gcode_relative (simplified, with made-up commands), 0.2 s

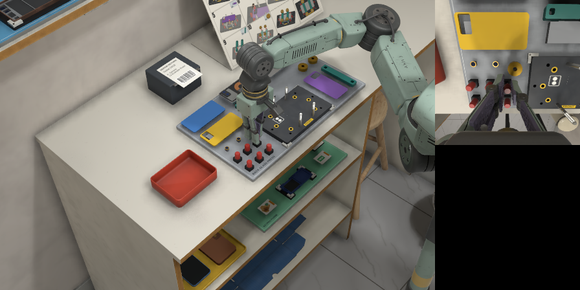R 631 138 900, 0 0 -100, -1 -100 0, 13. Base. Camera -127 984 2080, 50 -46 -73, -72 -69 -5

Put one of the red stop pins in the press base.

G91 G1 X-0.2 Y-11.8 Z13.6 A0.0 B0.0 C0.0 S10.4
